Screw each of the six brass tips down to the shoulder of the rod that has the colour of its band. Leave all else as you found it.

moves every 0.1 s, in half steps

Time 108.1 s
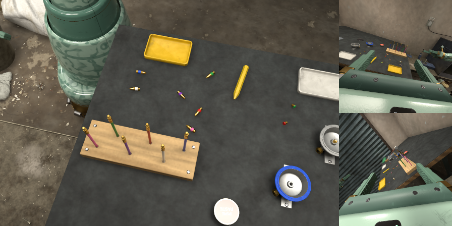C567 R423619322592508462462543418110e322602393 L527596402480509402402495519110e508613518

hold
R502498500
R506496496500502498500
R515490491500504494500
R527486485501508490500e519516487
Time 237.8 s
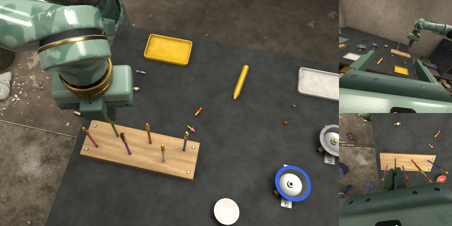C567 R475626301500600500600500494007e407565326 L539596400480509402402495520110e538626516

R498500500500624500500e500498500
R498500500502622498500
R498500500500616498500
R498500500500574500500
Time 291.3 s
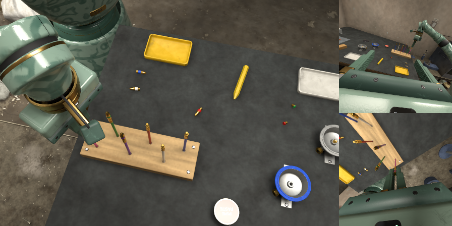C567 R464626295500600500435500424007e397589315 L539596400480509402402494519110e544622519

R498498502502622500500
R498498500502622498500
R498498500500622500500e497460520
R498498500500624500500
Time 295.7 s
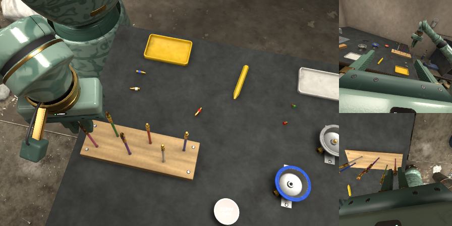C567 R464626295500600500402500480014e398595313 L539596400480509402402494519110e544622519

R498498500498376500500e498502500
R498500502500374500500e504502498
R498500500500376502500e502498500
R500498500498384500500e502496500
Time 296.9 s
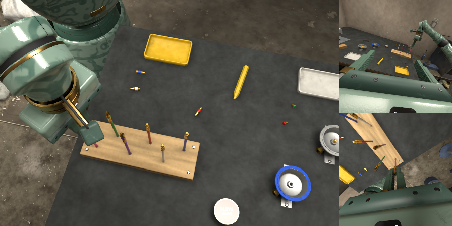C567 R464626295500600500443500417008e397591315 L539596400480509402402494519110e544622519

R498496500500622500497
R498496500500622500500
R498496498500624500500e499456520
R498496498500624500500
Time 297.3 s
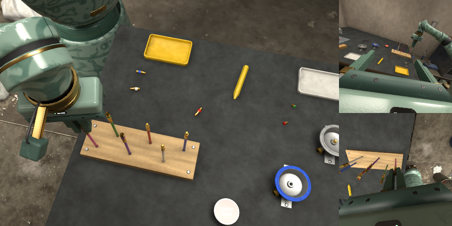C567 R464626295500600500400500502007e396583318 L539596400480509402402494519110e544622519

R496496498500626500500e501472514
R496496498500622500500e500490506
R496496498500622500500e500494504
R496496500500624500500e500498502
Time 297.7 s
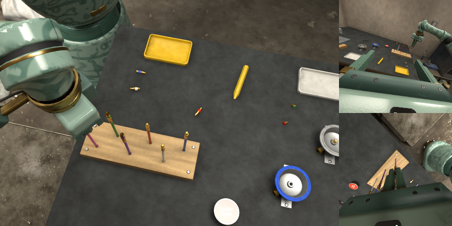C567 R464626295500600500440500580007e396580320 L539596400480509402402494519110e544622519

R496496500500624500500e498502500
R496496500502622498500e498500500
R494496500500622498500e496500500
R494496500500622500500e500500500
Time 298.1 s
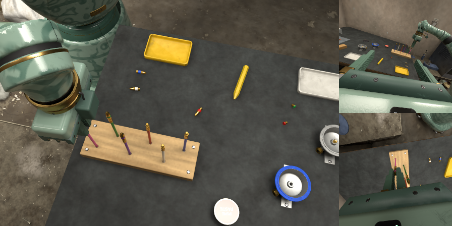C567 R464626295500600500525500597007e396580320 L539596400480509402402494519110e544622519

R494496502502624500500e498498502
R496496502502622500500e502500500
R496496502502626500500e502500500
R496496502500624500500e498498502
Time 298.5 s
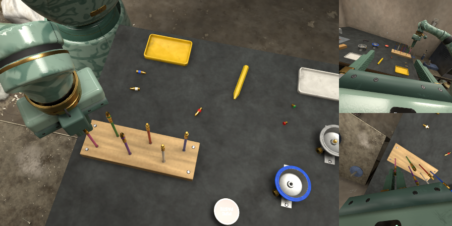C567 R464626295500600500586500551007e396580320 L539596400480509402402494519110e544622519

R496496502500624500500e496502500
R496496502500624498500e496496502
R496496504502624498500
R498496502500616500500e503476514
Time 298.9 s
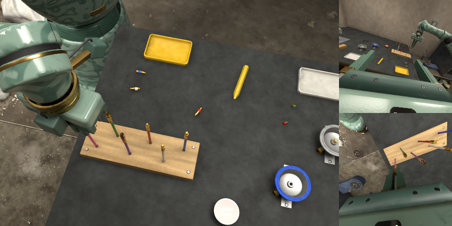C567 R464626295500600500593500464007e396578320 L539596400480509402402494519110e544622519

R498496502500574500500
R498496502500528500500
hold
hold
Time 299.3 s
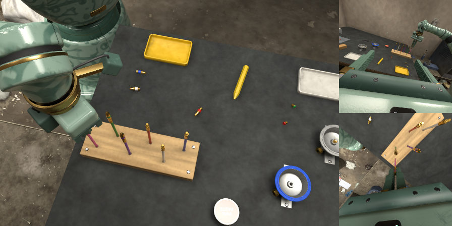C567 R464626295500600500569500428007e397576322 L539596400480509402402494519110e544622519

R498496502500450500507
R498496502500400500500
R498500502500378500500
R500502500498376500500
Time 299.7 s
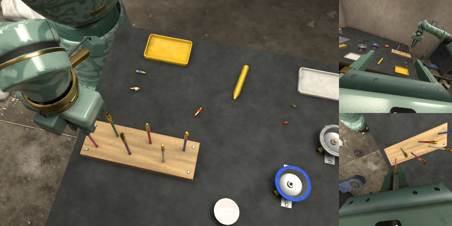C567 R464626295500600501597500476014e396581319 L539596400480509402402494519110e544622519

R500500502498376500500
R498498502500376502500
R498498502500374502500
R500500500498376502500
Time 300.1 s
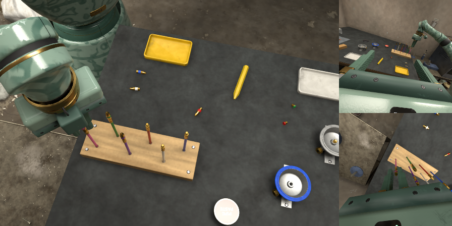C567 R464625295500600500579500561014e397588316 L539596400480509402402494519110e544622519

R500500500498376500500
R498500500500376502500
R498500502500378502500e506526492
R500500502498378500500e502512496
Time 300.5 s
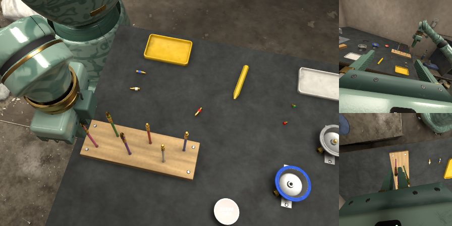C567 R464626295500600500501500600014e398595313 L539596400480509402402494519110e544622519

R500498502498378500500e498500500
R498498500498376502500e502498500
R500498500500376502500e500496502
R500498500500376500500e500500500
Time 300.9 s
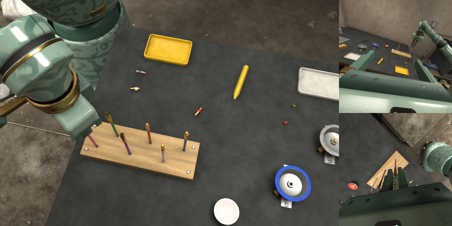C567 R464626295500600500423500564014e398595313 L539596400480509402402494519110e544622519

R500498502498376500500e496504500
R500500502498376500500e498500500
R498498502498376500500e502502498
R498498500500376500500e498502500
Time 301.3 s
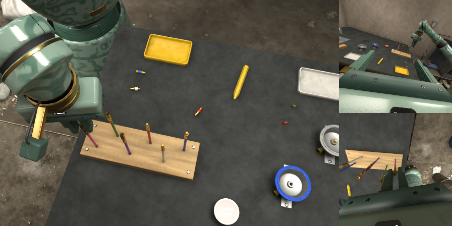C567 R464626295500600500402500480014e398595313 L539596400480509402402494519110e544622519

R498500500500376500500e498500500
R500498500498376500500e500500500
R500500502498376500500e504502498
R500500502498384500500e504500498
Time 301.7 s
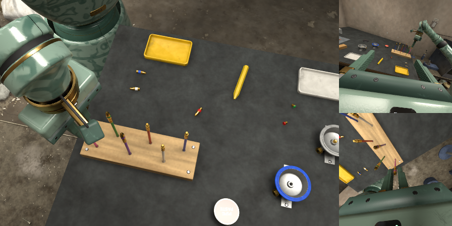C567 R464626295500600500455500411014e398596313 L539596400480509402402494519110e544622519

R498498502500426500500
hold
R500498500500496500500
hold
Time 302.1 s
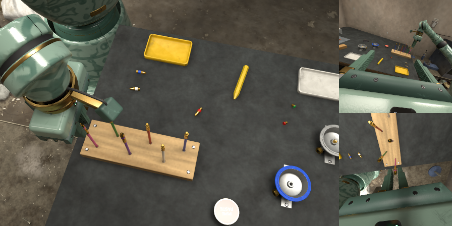C567 R464626295500600500486500401014e398596313 L539596400480509402402494519110e544622519

hold
R498498502500550500495
R498498502500600500500
R498498502500622500497
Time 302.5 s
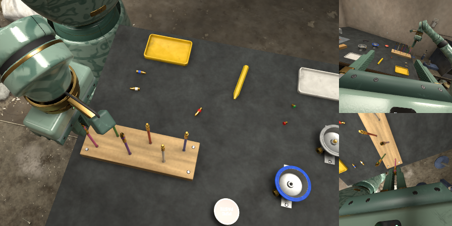C567 R464626295500600500454500411008e397593314 L539596400480509402402494519110e544622519

R498498500500624500500
R498498500500626500500
R498498500500626500500
R498498500500622500500e499456520
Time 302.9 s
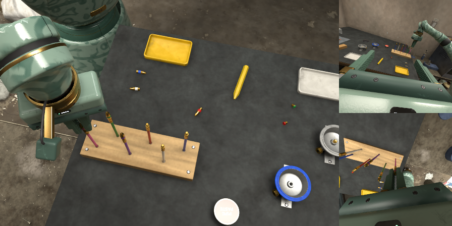C567 R464626295500600500404500471007e396586317 L539596400480509402402494519110e544622519

R498498500500622500500
R496498498500624500500e501472514
R496498498502624500500e500490506
R496498500500622500500e498498502
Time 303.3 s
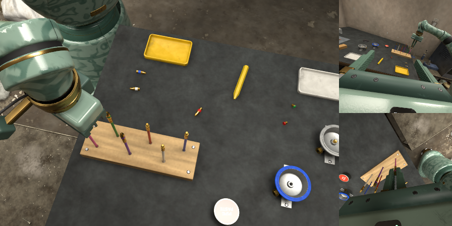C567 R464626295500600500424500565007e396580319 L539596400480509402402494519110e544622519

R496498500500624500500e498498502
R496498500500624500500e498502500
R494498500502624500500e502502498
R494498502502624500500e498500500
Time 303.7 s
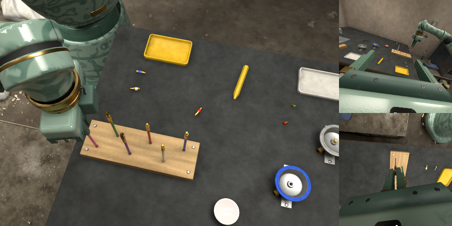C567 R464626295500600500503500600007e396580319 L539596400480509402402494519110e544622519

R494498502500624500500e498500500
R494498502500624500500e498500500
R494498502502622500500e502498500
R494498504502624500500e500496502
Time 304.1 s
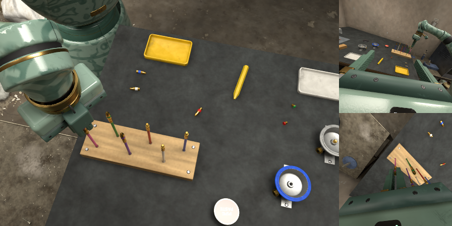C567 R464626295500600500573500569007e396580320 L539596400480509402402494519110e544622519

R496498504502624500500e500500500
R496498504502622500500e500500500
R496498504502622500500e498498502
R496498504500622500500
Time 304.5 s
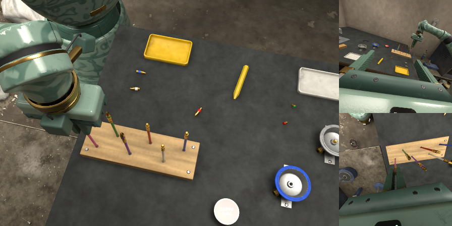C567 R464626295500600500597500475007e396579320 L539596400480509402402494519110e544622519

R498498504500616498500
R498498504500572500500
R498498504502528500500
hold
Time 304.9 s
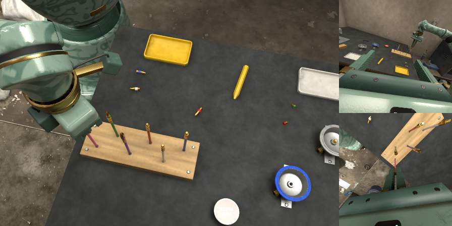C567 R464626295500600500569500428007e396575322 L539596400480509402402494519110e544622519

hold
R498498504500448500507
R498498504500400500500
R498500502500376502500
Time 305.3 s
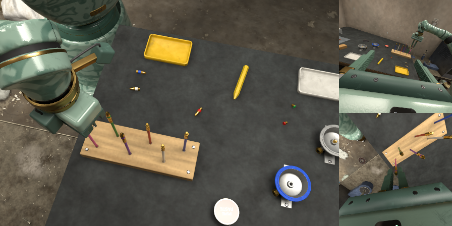C567 R464626295500600500589500455014e396578320 L539596400480509402402494519110e544622519

R500500500498376502500
R500500500498374502500
R498498502500376500500
R498500502500378500500
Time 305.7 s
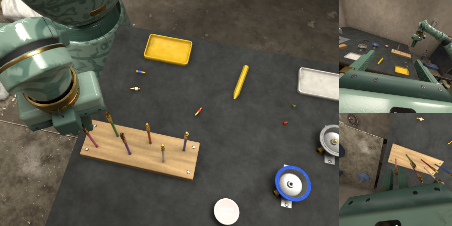C567 R464626295500600500591500542014e396586317 L539596400480509402402494519110e544622519

R500500502500378502500
R500500500498378502500
R500498500500378502500e513542487
R498500500500378502500e511528491
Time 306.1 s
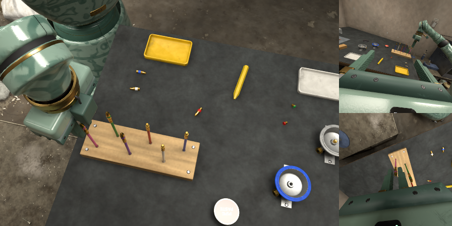C567 R464626295500600500535500594014e398594314 L539596400480509402402494519110e544622519

R500500500498376500500e502512496
R500498502498376500500e496504500
R498498502498376500500e498500500
R498500502500376502500e502500500
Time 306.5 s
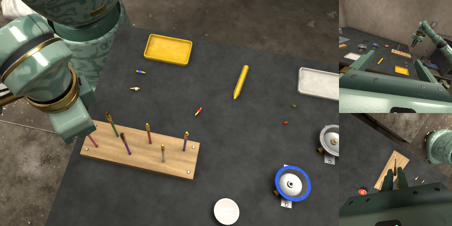C567 R464626295500600500448500586014e398595313 L539596400480509402402494519110e544622519

R500500500500376502500e502502500
R500498500498376500500e504502498
R500498502498376500500e500498500
R498498502498378500500e500496500
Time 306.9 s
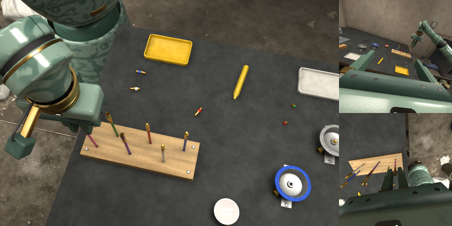C567 R464626295500600500400500503014e398596313 L539596400480509402402494519110e544622519

R500498502500376500500e496498502
R500500500500376500500e500500500
R498498500498376500500e498500500
R498500502498378500500e498498500
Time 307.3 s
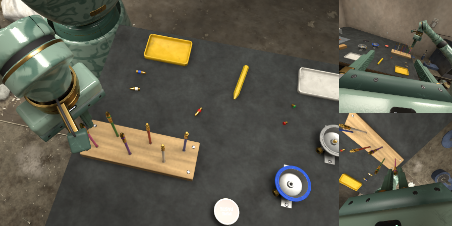C567 R464626295500600500436500423014e398595313 L539596400480509402402494519110e544622519

R500500502498386500500
R500498500500426500500e504504498
hold
R498498502500496500500
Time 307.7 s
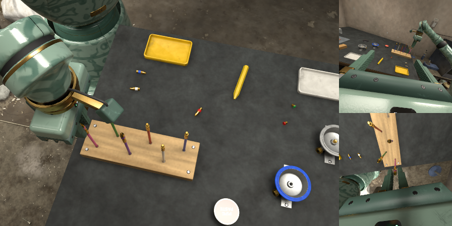C567 R464626295500600500486500401014e398596313 L539596400480509402402494519110e544622519

hold
hold
R500498500500550500495
R500496498500600500500
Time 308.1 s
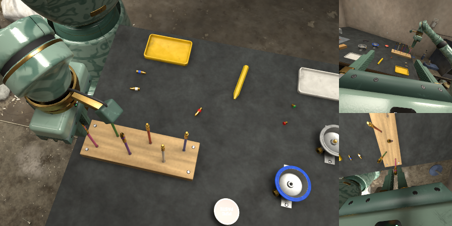C567 R464626295500600500474500403008e398595313 L539596400480509402402494519110e544622519

R500496500500624500497
R500496500500622498500
R500498498500624498500
R498498498500624500500
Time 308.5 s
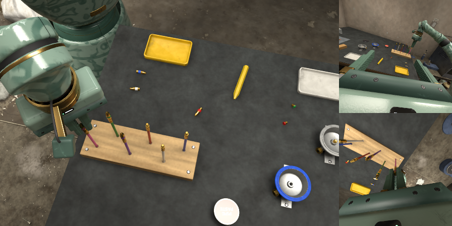C567 R464626295500600500414501449007e396588316 L539596400480509402402494519110e544622519

R498498498500624500500e495458520
R498498498500622500500
R498498498500624500500e499470516
R498498498502626500500e504484508
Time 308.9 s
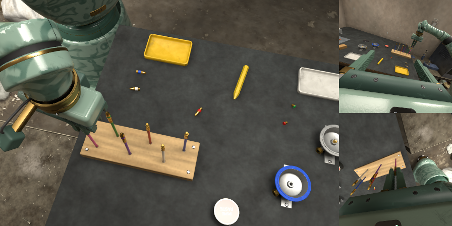C567 R464626295500600500411500546007e396580319 L539596400480509402402494519110e544622519

R496498498500624500500e498498502
R496498498500624500500e502502498
R496498498500622500500e500500500
R496498500500622500500e500500500
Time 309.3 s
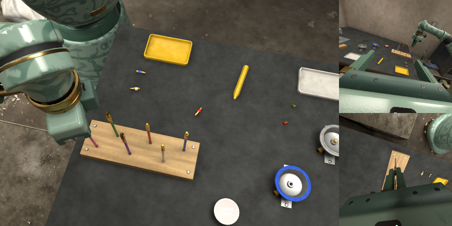C567 R464626295500600500481500598007e396580319 L539596400480509402402494519110e544622519

R496498500500624500500e500500500
R496498500502622498500e500496502
R496498500502624498500e498500500
R496498500500624500500e502502498
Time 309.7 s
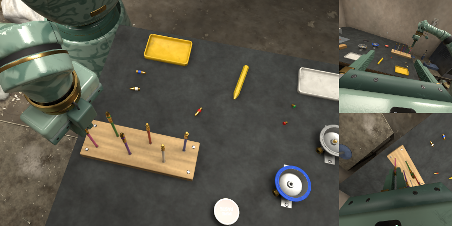C567 R464626295500600500564500577007e396580320 L539596400480509402402494519110e544622519

R496498502500624500500e498500500
R496498502500624500500e500496502
R496498502502624498500e500498500
R498498502502624498500e500500500
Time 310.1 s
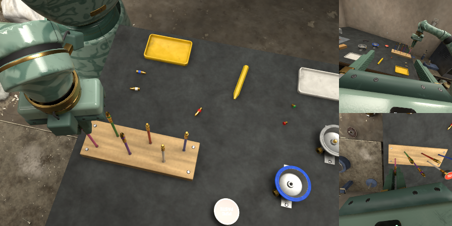C567 R464626295500600500600500497007e396579320 L539596400480509402402494519110e544622519

R498498502502624500500
R498498502500614500500
R498498502500574500500
R498498500500528500500
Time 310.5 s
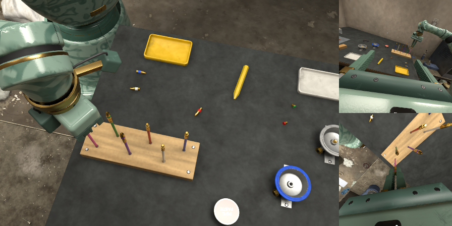C567 R464626295500600500571500429007e397576322 L539596400480509402402494519110e544622519

hold
hold
R498498502500450500507
R498498502500400500500
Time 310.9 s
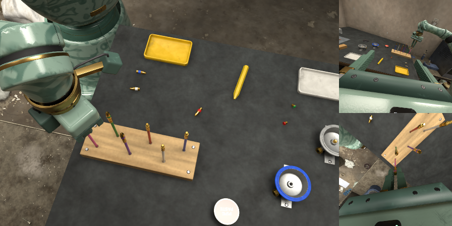C567 R464626295500600500577500436014e397576322 L539596400480509402402494519110e544622519

R498500500500376500500
R500500500498376500500
R500498502498376500500
R500498502500376502500
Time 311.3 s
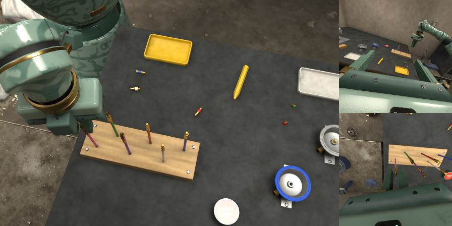C567 R464626295500600500598500520014e396584317 L539596400480509402402494519110e544622519

R500500500500376502500
R500500500500378502500
R498500502498376500500e505544484
R498500502498376500500
